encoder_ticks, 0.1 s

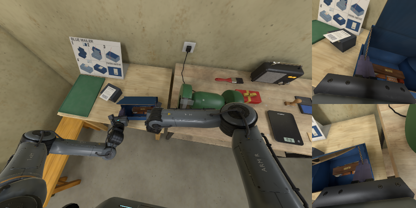R joints 77 3 -112 95 -57 -62 -10, 497 61 146, 73 10 -68, 9 -99 -5, 2. L joints 38 49 -111 109 83 -50 -135, 456 280 124, 91 18 -38, 22 -97 6, 2. Torso joints 761. Base. Camera 219 10 832, 41 7 -91, 16 -99 0
2920,2086,770,3124,1397,1347,1932,2,2477,2611,789,3289,2990,1481,510,2,761,0,0,2048

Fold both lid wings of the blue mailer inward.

2919,2087,773,3123,1394,1351,1933,0,2473,2609,791,3286,2993,1486,507,0,761,0,0,2048
